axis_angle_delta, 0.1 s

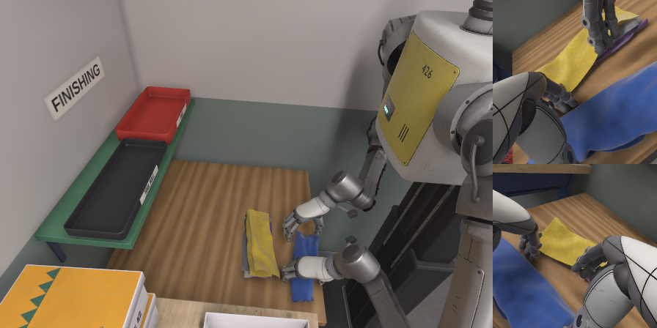R 254 2 73, 0 12 -99, 98 21 2, 84, tips 10 1 134, 25 101 135, 7 101 136, -11 101 132. L 251 120 17, 0 -9 -100, -99 14 -1, 91, tips 10 2 134, 25 -105 136, 7 -105 136, -11 -106 132. Base. Camera 437 574 885, 3 -75 -66, -100 -8 4

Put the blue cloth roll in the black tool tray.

right gripper: 8.4; thumb: 0.0 0.0 0.0; index: 0.0 0.0 0.0; middle: 0.0 0.0 0.0; ring: 0.0 0.0 0.0
left gripper: 8.9; thumb: 0.1 -0.3 0.1; index: 0.0 0.0 0.0; middle: 0.0 0.1 0.0; ring: 0.0 0.1 0.0
